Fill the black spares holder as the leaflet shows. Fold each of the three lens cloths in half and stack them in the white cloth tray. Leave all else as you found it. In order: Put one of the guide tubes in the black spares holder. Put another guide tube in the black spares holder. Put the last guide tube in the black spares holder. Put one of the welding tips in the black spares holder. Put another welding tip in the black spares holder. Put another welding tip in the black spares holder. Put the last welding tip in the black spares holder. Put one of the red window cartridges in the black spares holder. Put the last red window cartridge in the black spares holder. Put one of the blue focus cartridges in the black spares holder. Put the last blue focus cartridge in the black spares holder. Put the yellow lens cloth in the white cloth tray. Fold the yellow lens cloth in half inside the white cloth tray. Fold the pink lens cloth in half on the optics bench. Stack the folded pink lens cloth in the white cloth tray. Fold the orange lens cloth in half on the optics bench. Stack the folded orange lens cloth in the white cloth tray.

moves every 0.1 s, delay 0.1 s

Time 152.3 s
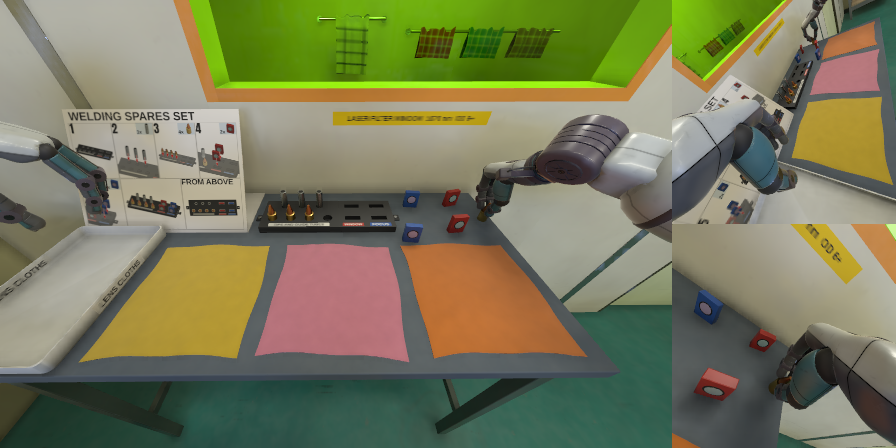C541 R600589372512599509508490599010t521541653i530571655m506572655e662546249 L387554325500600500424500436050t521477653i530407655m505407654e324532210 E500540

Rt501504499i499498499m500497499
Rt501506499i499498499m500496499
Ri500497499
Rt500505499i500496498
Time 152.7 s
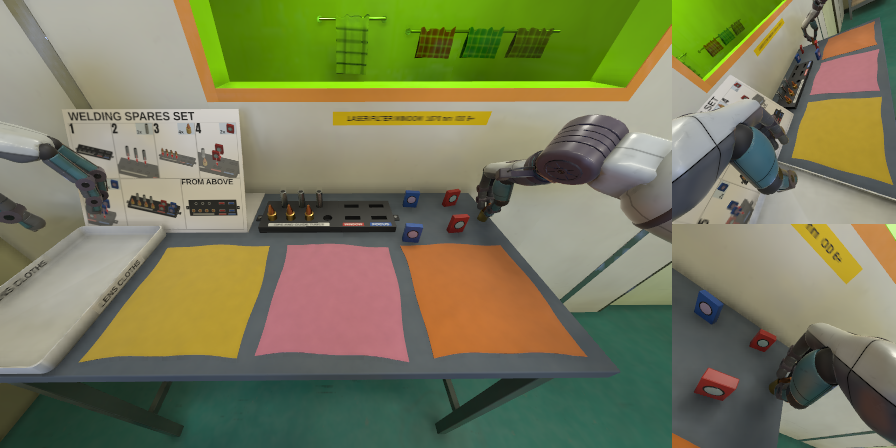C541 R599589372512599509508490599008t521542653i530570655m505571654e662546249 L387554325500600500424500436050t521477653i530407655m505407654e324532210 E500540

Rt500506498i500495498m501497499
Rt500507498
Rt501508498i500495499m501496499
hold
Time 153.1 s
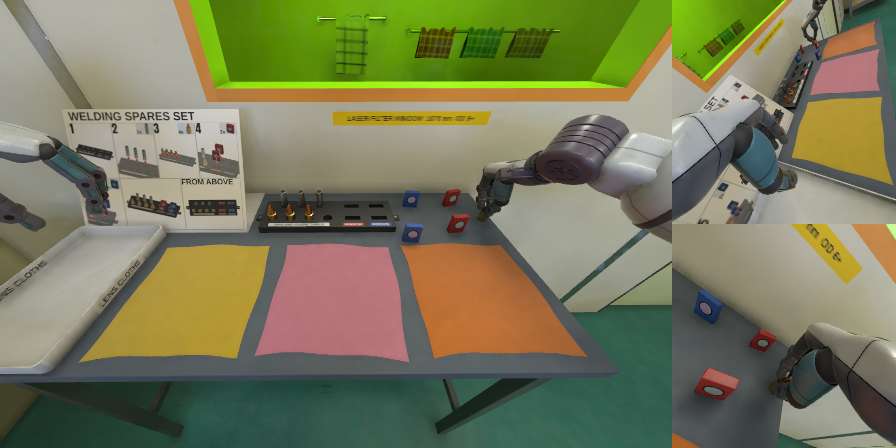C541 R600589372512599509508490599007t521542653i530569654m506571655e662546249 L387554325500600500424500436050t521477653i530407655m505407654e324532210 E500540

R500499500t501507498
R500496500m500496498
R500492500
R500485500
R500479500
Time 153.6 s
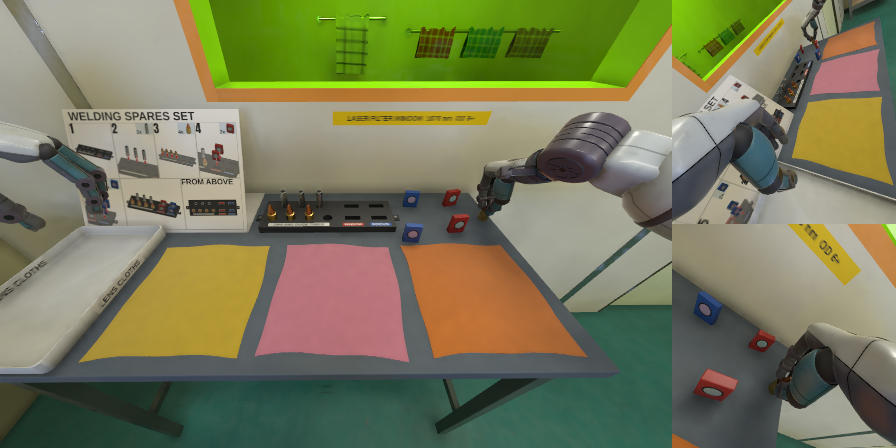C541 R600588371512599509508490599007t521542653i530569654m506570655e662546249 L387554325500600500424500436050t521477653i530407655m505407654e324532210 E500540

R499472500t500509498i499495498m500496498
R496468499i499494498
R484469499t501511497m500495498
R469475499500499500500
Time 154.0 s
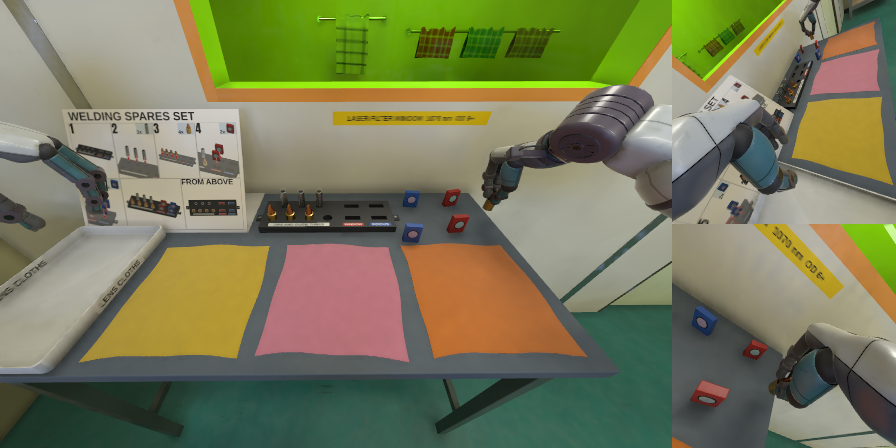C541 R599578371512599509508490599006t521542653i530569654m505570655e661544250 L387554325500600500424500436050t521477653i530407655m505407654e324532210 E500540

R455486499i500493497e489497527
R449495498500498500500
R447500498499498500500
R447500498499498500500
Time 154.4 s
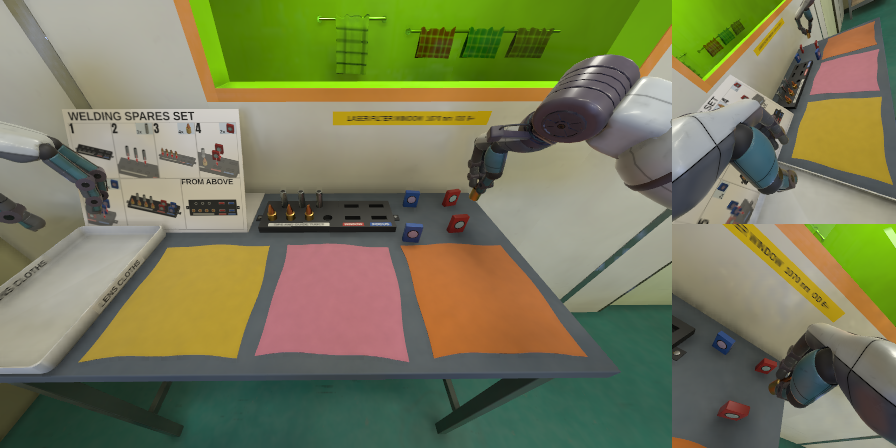C541 R584571371511599509506490599005t521543653i530568654m505570655e657543260 L387554325500600499424500436050t521477653i530407655m505407654e324532210 E500540

R447500499500498500500e478502536
R446500498500497500500t501511497i499495498e477500535
R446500498500497500500e476500535
R447500498500498500500e473502536
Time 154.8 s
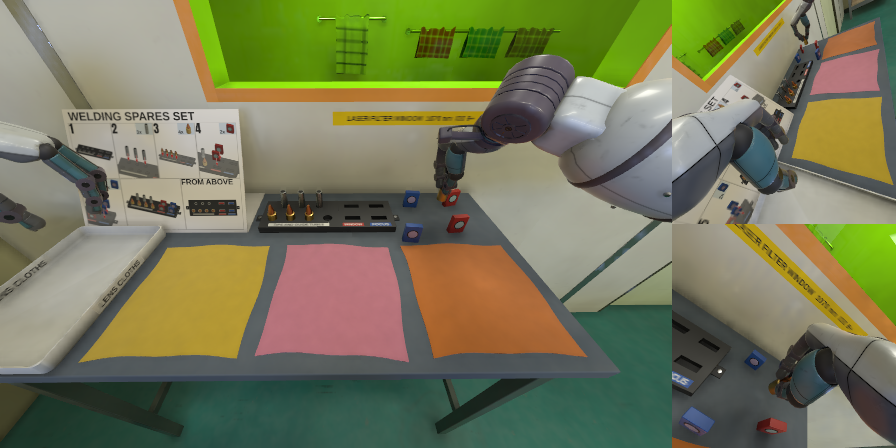C541 R562571370511599509503490599005t521543653i530568654m505570655e649544274 L387554325500600499424500436050t521477653i530407655m505407654e324532210 E500540

R447500498500498500500e472502535
R447499498500498500500t500510497m501494497e469501535
R447500498500497500500e468501534
R447500498e465501534
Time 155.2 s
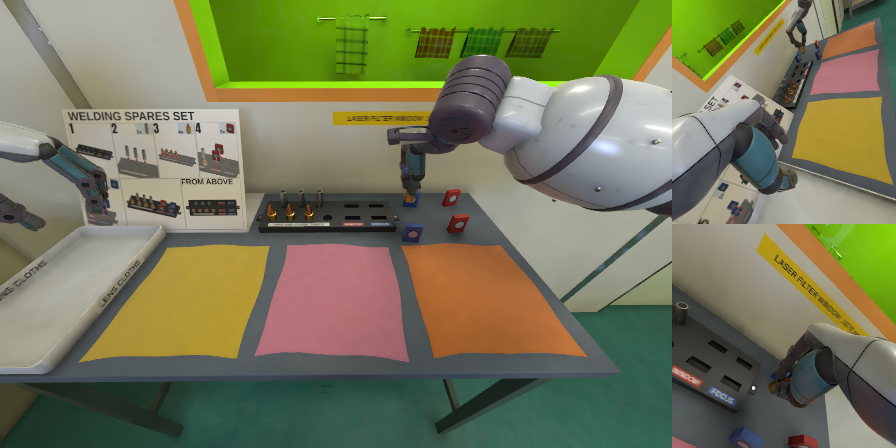C541 R541571370511599510500490600005t521544653i530568654m505570655e637544288 L387554325500600499424500436050t521477653i530407655m505407654e324532211 E500540

R447500498500498501500e464501532
R447499498500498501500e462500531
R447500497500497500500e459499530
R447500497e457499529
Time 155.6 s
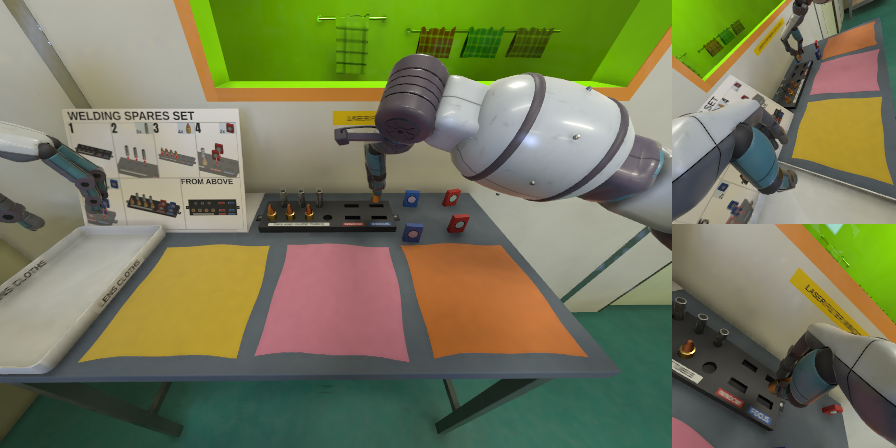C541 R520571369510599510497490599005t521544653i530568654m505571655e623544302 L387553325500600499424500436050t521477653i530407655m505407654e324532210 E500540

R448500498500498500500e458498526
R452502498e460500523
R461511498e468505517
R472519499e476510511
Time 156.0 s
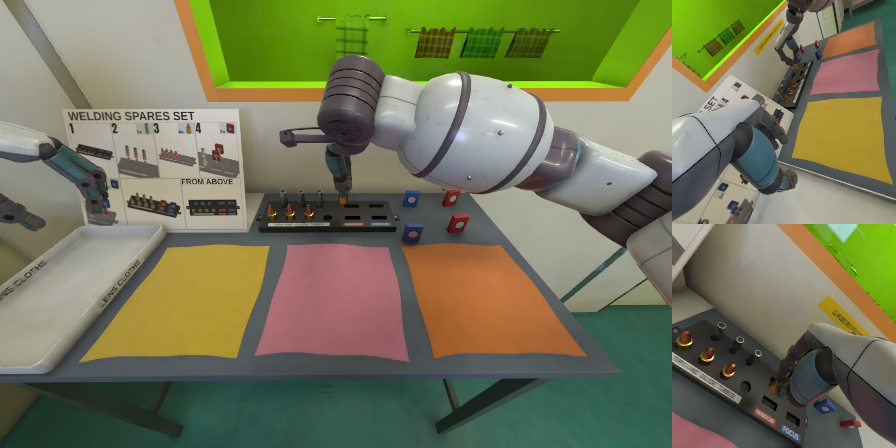C541 R497571368510599510495491599005t521544653i530568654m505571655e603544314 L387553325500600499424500436050t521477653i530407655m505407654e324532211 E500540

R485523500e489512504
R495522500e498512500
R500517500e502509498
R500512500
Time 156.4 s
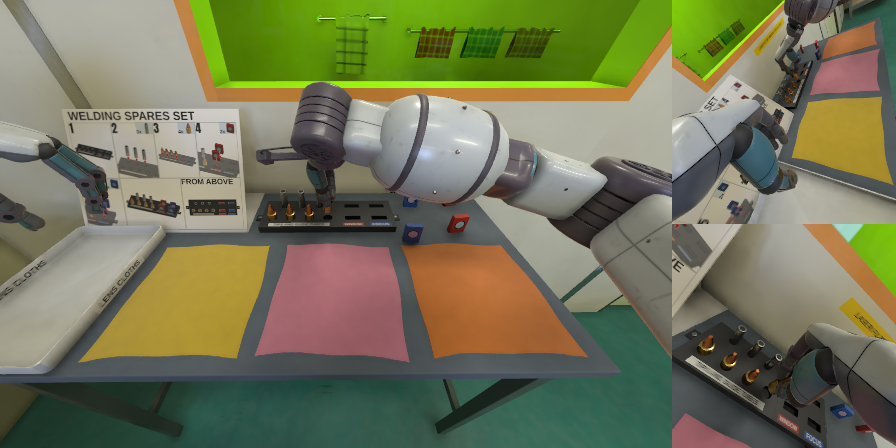C541 R491579368510599510495491599005t521544653i530568654m505571655e600548316 L387553325500600500424500436050t521477653i530407655m505407654e324532210 E500540

R500505500
hold
Rt500510497i500495499m501493496
hold
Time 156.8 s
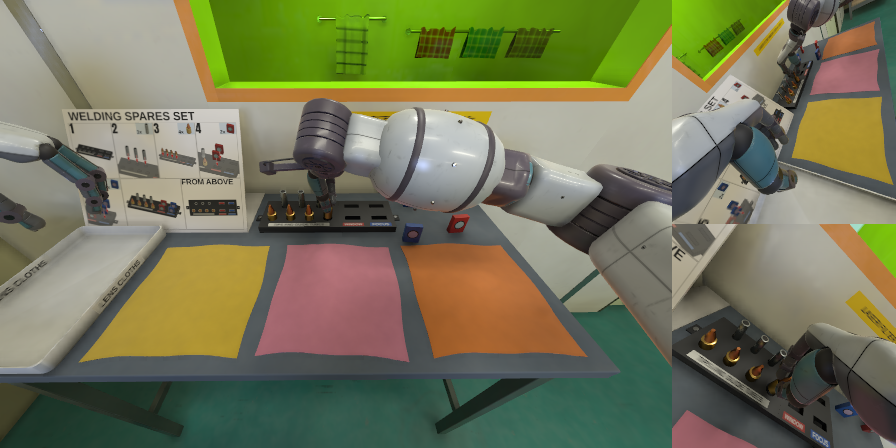C541 R491583368510599510494491599005t521544653i530568654m505571655e600550315 L387554325500600500424500436050t521477653i530407655m505407654e324532210 E500540

hold
R499500500
hold
R499501499
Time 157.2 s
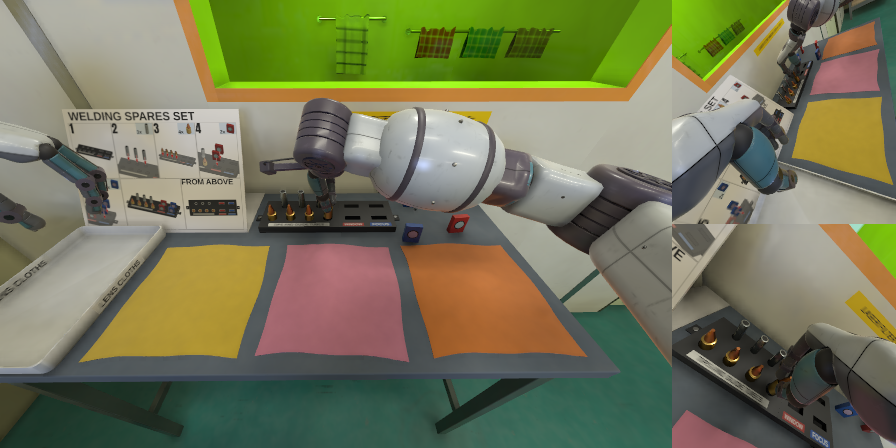C541 R491583368510599510494490599005t521544653i530568654m505570654e600550315 L387554325500600500424500436050t521477653i530407655m505407654e324532210 E500540

R499502499
R499502499500500499500
R500502500
R500502500
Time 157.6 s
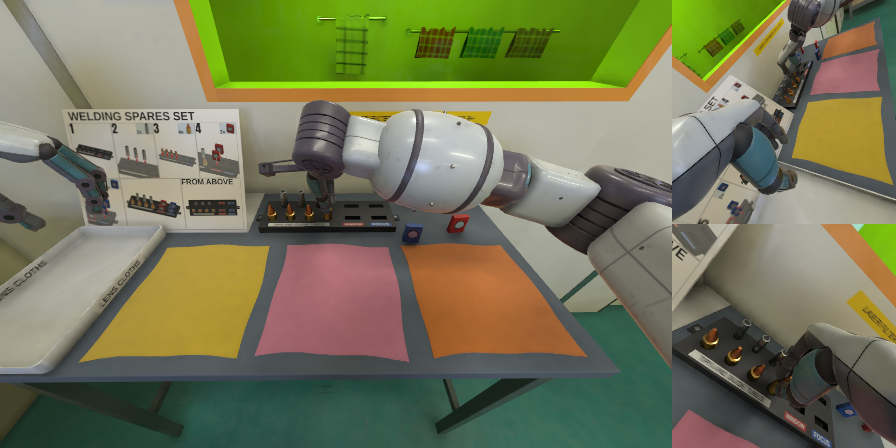C541 R491584368510599510494491599005t521544653i530568654m505570654e600550315 L387554325500600500424500436050t521477653i530407655m505407654e324532210 E500540

R500504500
R500505500
R500506500
R500506500
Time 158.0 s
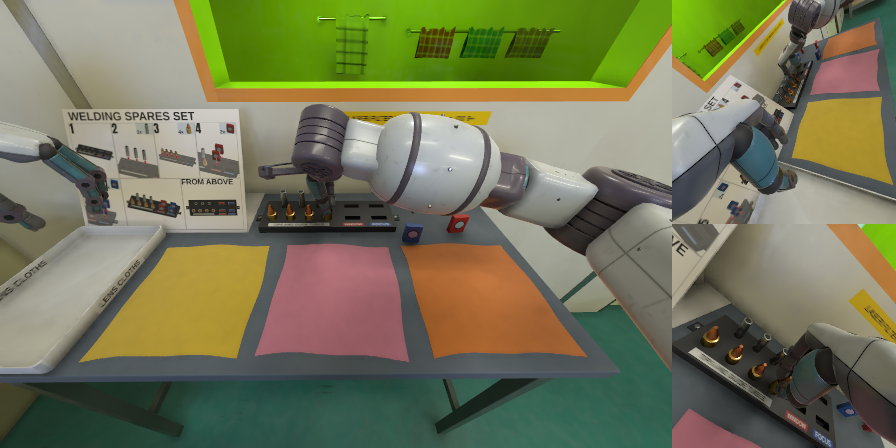C541 R491585368511599510494491599005t521544653i530568654m505570654e599551315 L387554325500600500424500436050t521477653i530407655m505407654e324532210 E500540

R500506500
R500505500
R500505500
R500504500
